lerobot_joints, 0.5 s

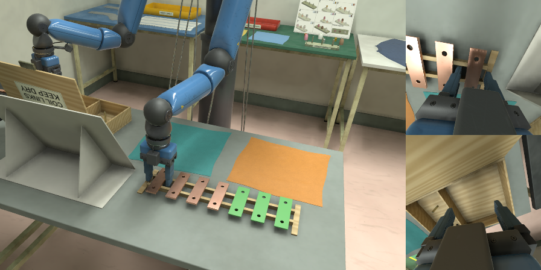R joints 12 16 94 0 -111 -12, 517 -312 145, 0 0 -100, 0 -100 0, 94. L joints 4 19 69 0 -88 14, 547 248 24, 0 0 -100, 31 -95 0, 54. Torso joints 766. Base. Camera 1152 816 672, -71 -49 -51, -59 80 5
{"right_j1.pos": 12.4, "right_j2.pos": 16.3, "right_j3.pos": 94.3, "right_j4.pos": 0.0, "right_j5.pos": -110.6, "right_j6.pos": -12.4, "right_grip.pos": 100, "left_j1.pos": 3.9, "left_j2.pos": 18.8, "left_j3.pos": 68.7, "left_j4.pos": 0.0, "left_j5.pos": -87.6, "left_j6.pos": 13.8, "left_grip.pos": 57, "t1.pos": 765.5, "forward.pos": 0.0, "left.pos": 0.0, "turn_left.pos": 0.0}

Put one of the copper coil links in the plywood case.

{"right_j1.pos": 12.4, "right_j2.pos": 16.3, "right_j3.pos": 94.3, "right_j4.pos": 0.0, "right_j5.pos": -110.6, "right_j6.pos": -12.4, "right_grip.pos": 100, "left_j1.pos": 3.9, "left_j2.pos": 18.7, "left_j3.pos": 68.9, "left_j4.pos": 0.0, "left_j5.pos": -87.7, "left_j6.pos": 13.8, "left_grip.pos": 25, "t1.pos": 765.5, "forward.pos": 0.0, "left.pos": 0.0, "turn_left.pos": 0.0}
